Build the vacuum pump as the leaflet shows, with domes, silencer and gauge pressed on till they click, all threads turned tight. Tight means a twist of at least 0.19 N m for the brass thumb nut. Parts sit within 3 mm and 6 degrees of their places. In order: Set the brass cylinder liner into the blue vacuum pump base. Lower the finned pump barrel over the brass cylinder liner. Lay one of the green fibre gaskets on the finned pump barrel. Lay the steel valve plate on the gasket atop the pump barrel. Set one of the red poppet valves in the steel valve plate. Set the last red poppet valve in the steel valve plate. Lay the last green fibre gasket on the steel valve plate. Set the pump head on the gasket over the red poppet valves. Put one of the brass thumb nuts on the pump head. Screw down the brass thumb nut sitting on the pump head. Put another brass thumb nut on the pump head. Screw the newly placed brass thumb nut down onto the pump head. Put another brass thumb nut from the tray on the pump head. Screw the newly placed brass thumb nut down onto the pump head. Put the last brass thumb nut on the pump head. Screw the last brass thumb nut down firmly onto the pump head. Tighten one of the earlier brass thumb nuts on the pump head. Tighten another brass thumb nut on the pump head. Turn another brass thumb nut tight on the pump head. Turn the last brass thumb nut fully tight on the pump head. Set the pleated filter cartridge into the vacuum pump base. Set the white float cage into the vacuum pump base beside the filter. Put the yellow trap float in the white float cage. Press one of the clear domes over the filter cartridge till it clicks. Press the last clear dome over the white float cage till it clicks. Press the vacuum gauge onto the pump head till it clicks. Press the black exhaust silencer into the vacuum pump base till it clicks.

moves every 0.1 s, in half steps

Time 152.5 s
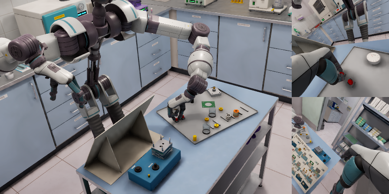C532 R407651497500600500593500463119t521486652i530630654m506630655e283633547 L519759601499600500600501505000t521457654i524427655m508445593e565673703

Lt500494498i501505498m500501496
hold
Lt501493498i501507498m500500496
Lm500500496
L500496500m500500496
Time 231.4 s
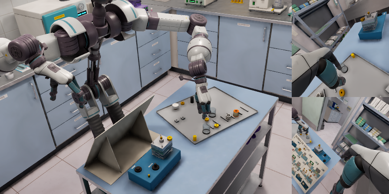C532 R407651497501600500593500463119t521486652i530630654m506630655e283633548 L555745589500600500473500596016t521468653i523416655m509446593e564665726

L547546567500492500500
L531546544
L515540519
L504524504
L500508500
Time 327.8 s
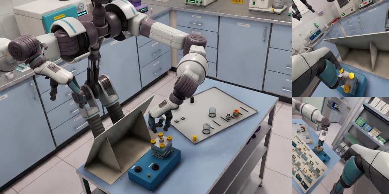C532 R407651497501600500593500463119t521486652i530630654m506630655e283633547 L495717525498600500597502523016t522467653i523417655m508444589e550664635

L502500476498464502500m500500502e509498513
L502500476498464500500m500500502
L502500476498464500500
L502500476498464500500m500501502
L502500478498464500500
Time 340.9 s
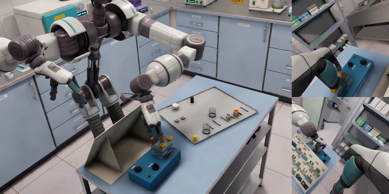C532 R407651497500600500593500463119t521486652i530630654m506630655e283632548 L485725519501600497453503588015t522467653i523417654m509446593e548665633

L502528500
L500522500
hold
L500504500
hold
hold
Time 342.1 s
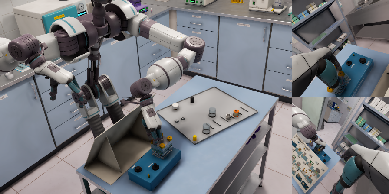C532 R407651497500600500593500463119t521486652i530630654m506630655e283632548 L485729519501600497453503588012t521465653i523421655m509446593e548668633

L500500500500502500500i500503500
Li500504500
L500500500500502500500
L500502500500504500500i500501500
L500502500500504500500t501493499i501506498m500500499
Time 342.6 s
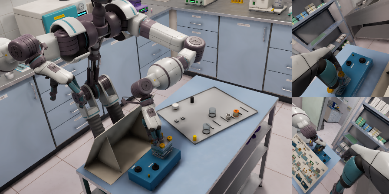C532 R407651497500600500593500463119t521486652i530630654m506630655e283632548 L485729519501600497456503590011t521466653i524423655m509446593e548668634

L500500502500508500500t502481495i503517494m500500496e506490502
L500500502500512500500t503471491i505527489
L500500500500516500500t503470489i505530487m500500496
L500498500500516500500t503470489i505530487m500500496
L500498500500514500500t505470489i503530487m500500496
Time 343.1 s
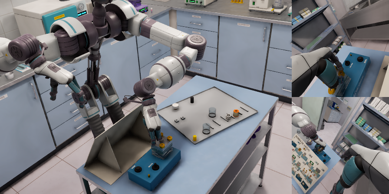C532 R407651497500600500593500463119t521486652i530630654m506630655e283633547 L485729519501600497467503594005t519462652i529426654m509446587e550666636

L498498500500514500500m500500496
L500498500500512500500t508470489m500500496
hold
L502498500500504502500m500500496
L502500500500506500500
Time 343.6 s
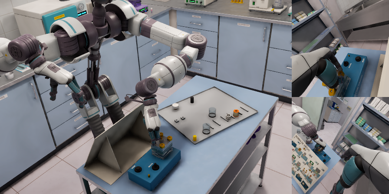C532 R407651497501600500593500463119t521486652i530630654m506630655e283633548 L485729519501600497474503597006t519462652i525426654m509445581e551666637

L500500500500506500500
L500498500500504500500t508469489m500499498
L502498500500508500500
L502500500500512500500e506488506
L500500500500514500500
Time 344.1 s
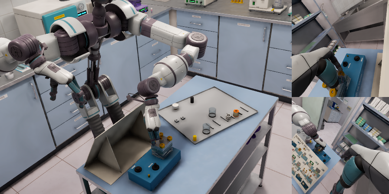C532 R407651497501600500593500463119t521486652i530630654m506630655e283633547 L485729519501600497482503598007t521463653i525426654m509444578e552664638

L500498500500516500500
L500500500500516502500
L500500500500514502500
L500498500500514500500
L500500500500516500500
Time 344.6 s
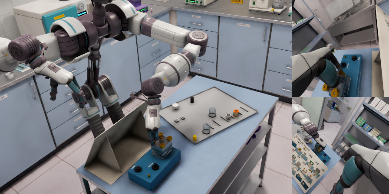C532 R407651497500600500593500463119t521486652i530630654m506630655e283632547 L485729519501600497495503600007t523462653i524426654m509444578e553662640

L500500500500516500500
L498500500500514502500
L498500500500514502500
L500500500500514500500e506486502
L498500500500510500500
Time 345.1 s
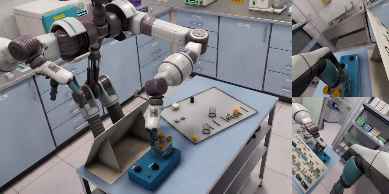C532 R407651497500600500593500463119t521486652i530630654m506630655e283633547 L485729519500600497509503600007t524462653i524426654m509444578e554660641

hold
hold
hold
L500500500500504500500
L500500500500508500500
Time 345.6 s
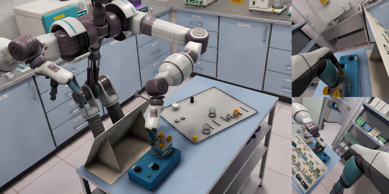C532 R407651497500600500593500463119t521486652i530630654m506630655e283633547 L485729519500600497512503599007t523462653i524426654m509444578e554659641

L500500500500512500500
L500500500500514500500
L500500500500514500500
L498500500500514500500
L498500500500514500500t502469489
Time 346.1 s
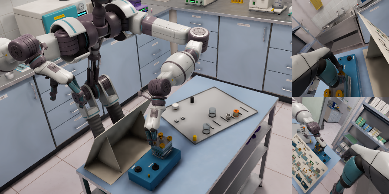C532 R407651497500600500593500463119t521486652i530630654m506630655e283633547 L485729519500600497524503597007t524462653i524425654m509444578e555658641

L500500500500514502500
L500500500500516502500e502488500
L500500500500516500500
L498500500500510500500
hold
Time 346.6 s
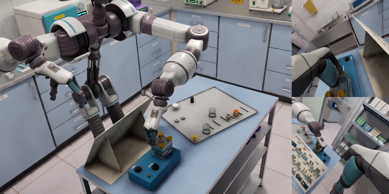C532 R407651497500600500593500463119t521486652i530630654m506630655e283633547 L485729519499600497535503594007t523462653i524425654m509444578e555655641

L500500500500502500500
hold
hold
hold
L500500500498502500500
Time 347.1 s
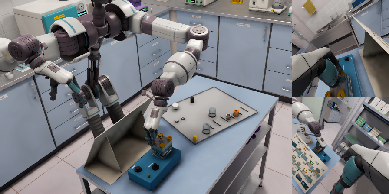C532 R407651497500600500593500463119t521486652i530630654m506630655e283633547 L485729519499600497536503593007t523462653i524425654m509444578e555655641

L500500500498506500500
L500500500500512500500t502470488
L500500500500514500500
L500500500500514502500
L500500500500516502500
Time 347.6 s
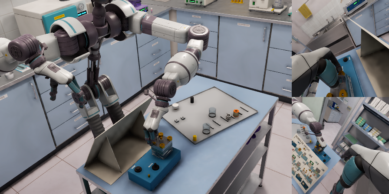C532 R407651497500600500593500463119t521486652i530630654m506630655e283633547 L485729519499600497545503589007t523462652i524425654m509444578e555655641

L500500500500516500500e498494496
L500500500500514500500
L498500500500514500500
L500500500500514500500t500470489
L500500500500514500500
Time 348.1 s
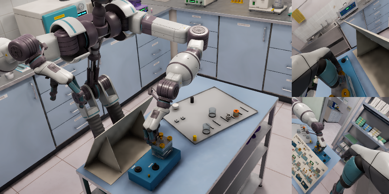C532 R407651497500600500593500463119t521486652i530630654m506630655e283632547 L485729519499600498556503582007t524462652i524425654m509444578e555655640

hold
hold
hold
L500500500500506500500
L500500500500512500500
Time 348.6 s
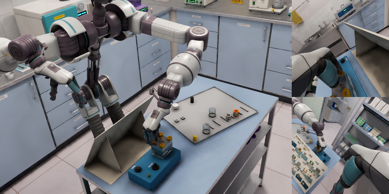C532 R407651497500600500593500463119t521486652i530630654m506630655e283632548 L485729519499600498560503580007t524462652i524425654m509444578e554656639

L500500500500516500500
L500500500500516500500
L498500500500516500500e496504496
L500500500500516500500
L500500500500512500500t499470489i506531486
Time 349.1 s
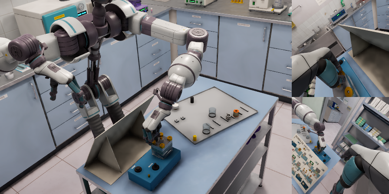C532 R407651497500600500593500463119t521486652i530630654m506630655e283632548 L485729519498600498570503571007t524462653i524425654m509444578e553658638

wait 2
Lt498479493i504523491
L500500500500500500500t499494498i501507498
L500500500500498500500t500501500i500499500
hold
L500500500500498500500i500499500
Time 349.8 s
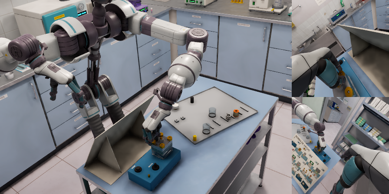C532 R407651497500600500593500463119t521486652i530630654m506630655e283632547 L485729519498600498570502571010t524464653i524423655m509444578e553658638

L500500500500496500500t500501500
L500500500498496500500t500503500i500497500
L500500500498496500500t500504500
L500498500500492500500
L500496500500486500500
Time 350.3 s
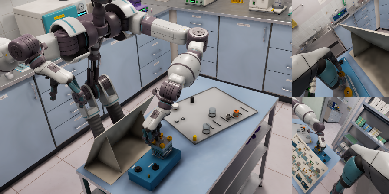C532 R407651497500600500593500463119t521486652i530630654m506630655e283632548 L485729519499600498567503574015t524468653i524420655m509444578e554657639

L500496500500484500500t499500500i499498500m500501505
L500498502500480500500t498499500m500502509e506480504
L500498500500472500500m500502509
L502500500500466500500i500499500m500500508
L500502500500462500500m499499506
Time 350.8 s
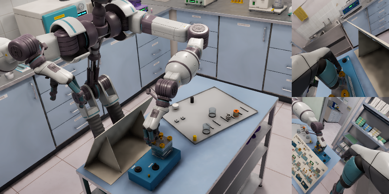C532 R407651497500600500593500463119t521486652i530630654m506630655e283632548 L485728519499600498548502588015t522467653i523418655m509447588e555653640

L500500500500462500500m500500503
L500498500498462500500m500499502
L500500502498462500500
L500502502500462500500m500499501
L500502500500462498500e493514491
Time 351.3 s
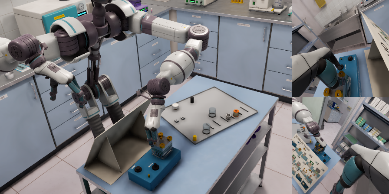C532 R407651497500600500593500463119t521486652i530630654m506630655e283632548 L485729519499600497514503599015t522467653i523417655m509445592e555656641

L498500500500466498500
L500502500500472498500
L500504500500484500500
hold
L500500500
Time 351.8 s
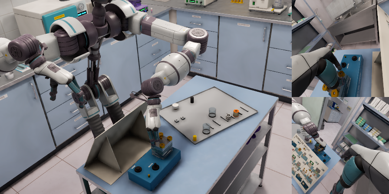C532 R407651497500600500593500463119t521486652i530630654m506630655e283632548 L485729519500600497494503600016t522467653i523417655m509445592e553658639

hold
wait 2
Lt499498500i500504500
Lt500496500i501505500
Li501505500
L498500500500502500500t500497500i501505500
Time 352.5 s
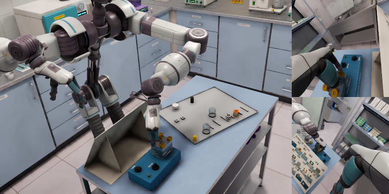C532 R407651497500600500593500463119t521486652i530630654m506630655e283632548 L485729519500600497494503600011t522465653i524422655m509445592e553658639

Lt500502500i500505500
L500500500t500496499i500505498
Lt502483495i503516494m500500497
L500502502500502500500t503471491i505527489m500501496
Lt503469489i505531487
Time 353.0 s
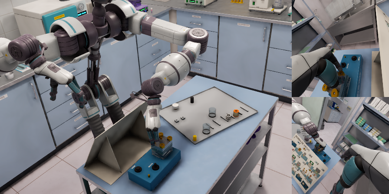C532 R407651497500600500593500463119t521486652i530630654m506630655e283632548 L485729519500600497495503600007t522463652i524425654m509445590e553658639

L500500500500504500500i505531487m500500496
L498500500500508500500m500500496
L500500500500512500500t503470489m500500496
L500500500500512500500i503531486m500500496
L502500500500514500500
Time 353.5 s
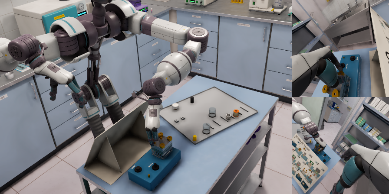C532 R407651497501600500593500463119t521486652i530630654m506630655e283632548 L485729519500600497503503600006t522462653i525425655m509446583e554658640

L502500500500514500500m500500496
L502500500500514500500e504486502
L502500500500514500500m500499497
L502500500500514500500
L506500498500512500500
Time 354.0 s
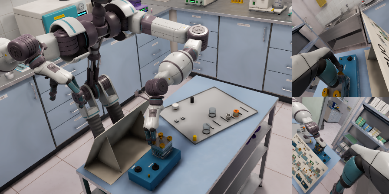C532 R407651497501600500593500463119t521486652i530630654m506630655e283632548 L484729519500600497517503599005t523461652i526427654m509445579e555655640

L508500499500512500500
L508500499500514500500
L502500500500500500500
hold
hold
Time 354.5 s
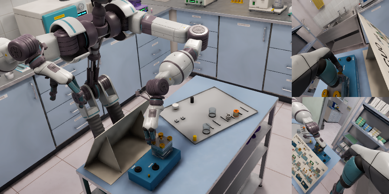C532 R407651497501600500593500463119t521486652i530630654m506630655e283632548 L483729519500600497520503598003t525460652i526429654m509445579e555655640

Lt500472489i503526488
hold
L506500498
L502500498500500500500t501472489i499520490
hold
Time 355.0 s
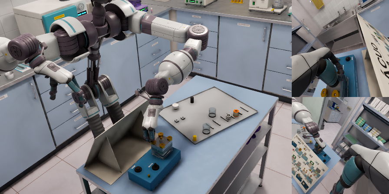C532 R407650497501600500593499463119t521486652i530630654m506630655e283632548 L482729521499600497521503598000t522456651i529443648m509445579e555655640

Lt503473490i500513494
Li501514493
Lt505472489i502515493
Lt505471489
hold
Li503515492
L513502493t504475490i503511494
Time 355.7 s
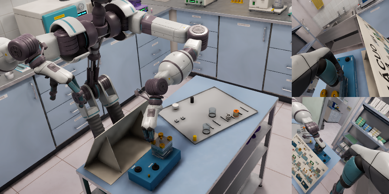C532 R407651497501600500593500463119t521486652i530630654m506630655e283632548 L482729521499600497521503598000t520456652i527444649m509445579e555655640

L517502489t502490496i500495501m500501506
L519500489498496498500t501507500i498477505m500500507
L519500489t501513501i497470506m500502510
Lt500513501i496467507m500500509
Lt500508501i495464508
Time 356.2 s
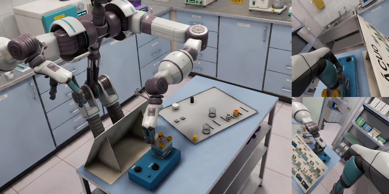C532 R407650497501600500593499463119t521486652i530630654m506630655e283632548 L484728520500600496519504598015t521469652i525419654m509446591e555655640

Lt500502501i495473504
Li499498501
L500490502500500500500t500498500i500508499
L498476502t500497500i501511499
L500466500500502500500
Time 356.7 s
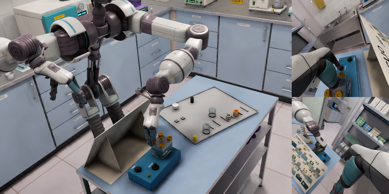C532 R407651497500600500593500463119t521486652i530630654m506630655e283632547 L484727519500600497519503598018t521469653i523414655m509446593e555654640

L500468500
L500480500i500501500
L500490500
hold
hold
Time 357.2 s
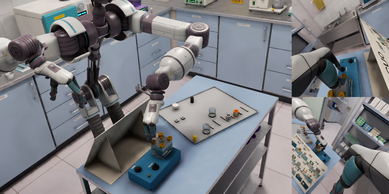C532 R407651497500600500593500463119t521486652i530630654m506630655e283632548 L484722519500600497520503598016t521468653i523416655m509446593e555651640

hold
L500500500500490500500
L500498500500480500500e496500496
L498496500500472500500
L498494500500466500500
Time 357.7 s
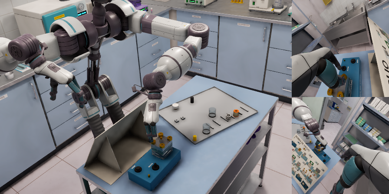C532 R407651497500600500593500463119t521486652i530630654m506630655e283632548 L484721519500600497504503600016t521468653i523416655m509446593e555651640

L500498500500464500500
L500496500500462498500
L500498500500462498500e488506477
L498500500500462498500
L500500500500462498500
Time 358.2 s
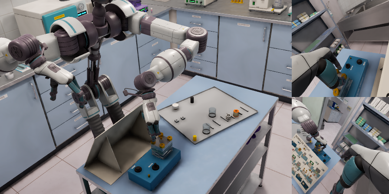C532 R407651497500600500593500463119t521486652i530630654m506630655e283632547 L484721519501600497469503595016t521468653i523416655m509446593e552655635

L498500500500466498500
L498510502500474498500
L500518500500484498500
L500514500500492500500e495504492
hold
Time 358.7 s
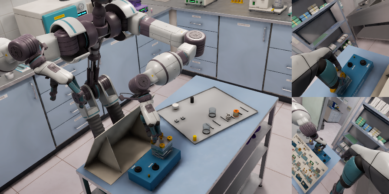C532 R407651497500600500593500463119t521486652i530630654m506630655e283633547 L484723519501600497452503588016t521468653i523416655m509446593e549659631

hold
hold
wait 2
L504514498
L508526499500502500500
L506530500
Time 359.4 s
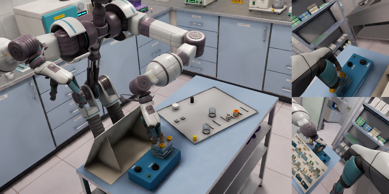C532 R407651497500600500593500463119t521486652i530630654m506630655e283633547 L485726519502600497453503588016t521468653i523416655m509446593e549660631

L504522500
L500512500
hold
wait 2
Lt500498500i500501500
Lt500495500i500505500
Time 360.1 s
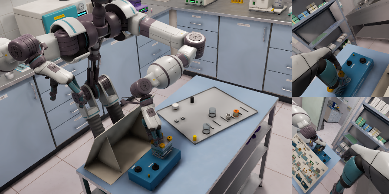C532 R407651497500600500593500463119t521486652i530630654m506630655e283633547 L485729519502600497453503588016t521467653i523416655m509446593e549662632

hold
Lt500495500i500505500
Lt500501500i500505500
Lt500501500i500505500
L500500498500502502500t500497499i500501499
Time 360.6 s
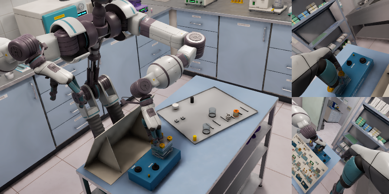C532 R407651497500600500593500463119t521486652i530630654m506630655e283633547 L485729519502600497453503588011t521465654i523422656m509446593e549662632

Lt502483496i502512496m500500498
L500500502500502500500t503470490i504525490m500501496
L500500500t504467488i505529488
L500500500500504500500t505466487i506532487m500500496
L500500500500510500500t506465486i506533485m500500496
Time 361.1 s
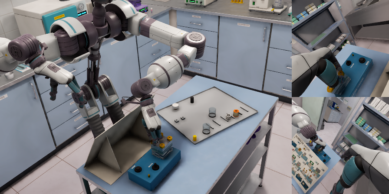C532 R407651497501600500593500463119t521486652i530630654m506630655e283633548 L485729519501600497456503590006t520461653i524424654m509446589e549662633

L500500498500514500500m500500496e506488506
L502500500500514500500m500500496
L502500498500514500500
L500500498500514500500m500500496
L500500498500514500500
